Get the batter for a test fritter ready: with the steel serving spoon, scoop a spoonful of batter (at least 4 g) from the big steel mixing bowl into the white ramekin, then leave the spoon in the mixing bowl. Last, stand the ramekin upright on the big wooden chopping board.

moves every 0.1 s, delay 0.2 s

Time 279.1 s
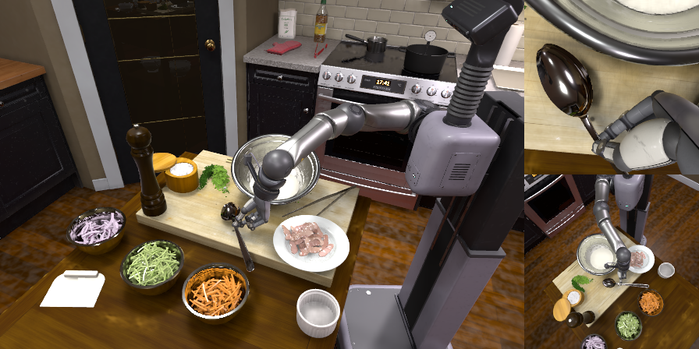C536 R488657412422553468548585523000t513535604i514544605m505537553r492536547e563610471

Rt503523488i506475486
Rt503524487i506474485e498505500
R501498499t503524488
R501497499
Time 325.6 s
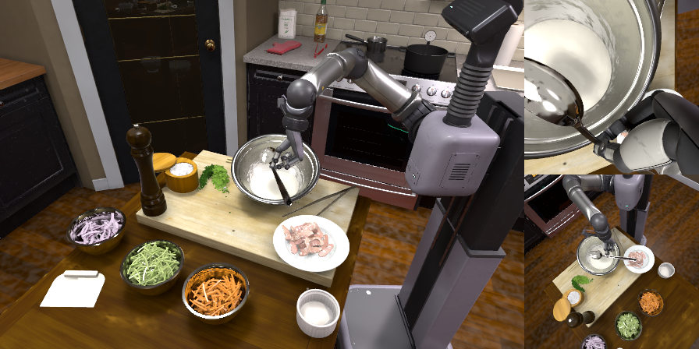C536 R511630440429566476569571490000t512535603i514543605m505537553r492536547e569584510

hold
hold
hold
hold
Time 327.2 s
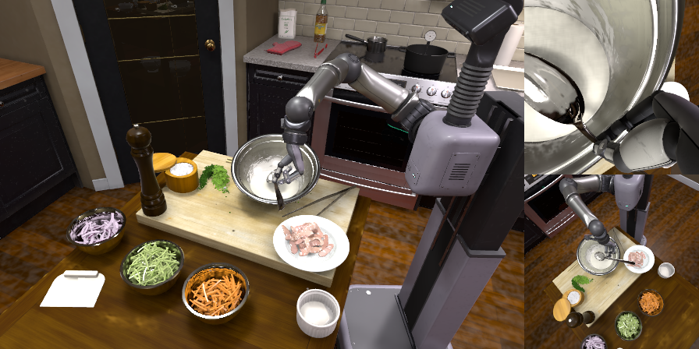C536 R514644440431566471572562469000t513535604i514543605m505537553r492536547e567591518

R501511499
R501509500
R501505500
R501502500
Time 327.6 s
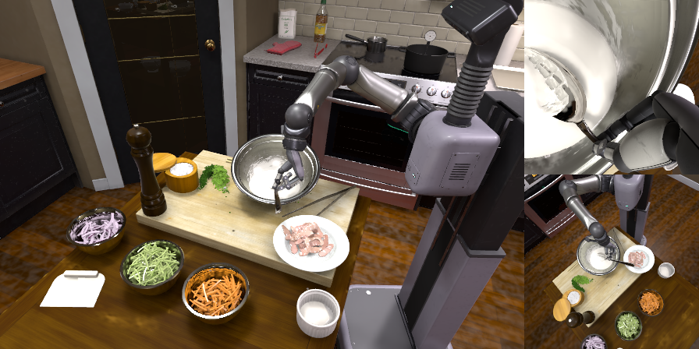C536 R514648440431566471572561468000t513535604i514543605m505537553r492536547e566592519

hold
R501500499
hold
hold
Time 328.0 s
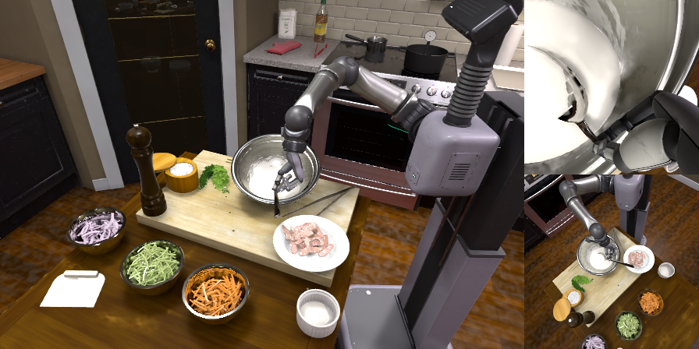C536 R514649440431566471572561468000t513535604i514543605m505537553r492536547e566593519

hold
hold
hold
hold
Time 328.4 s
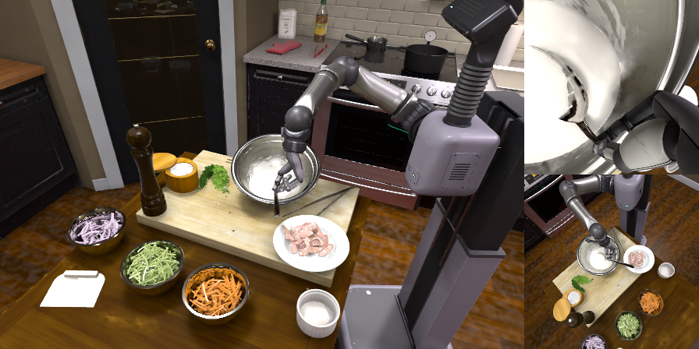C536 R514649440431566471572561468000t513535604i514543605m505537553r492536547e566593519

Rt507525487i505476486
Rt506522490i504479489
Rt503509497i502491496
Rt500499500i500501500
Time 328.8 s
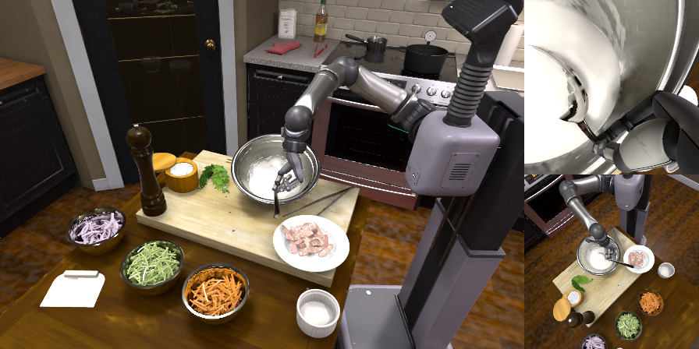C536 R514649440431566471572561468000t513535604i514543605m505537553r492536547e566593519

Rt500498500i500502500
Rt500497500i499503500
Rt500496500i499503500
Rt500489500i498510499m500499504r500499503
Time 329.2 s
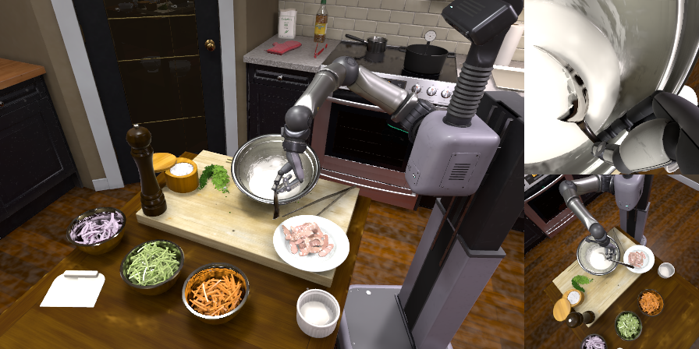C536 R514649440431566471572561468000t513532604i514546605m505537553r492536547e566593519

Rt500489500i499512500r500499504
Ri499510500m500500507r500500505
Rm500500505r500499505
Rm500500504r500499504
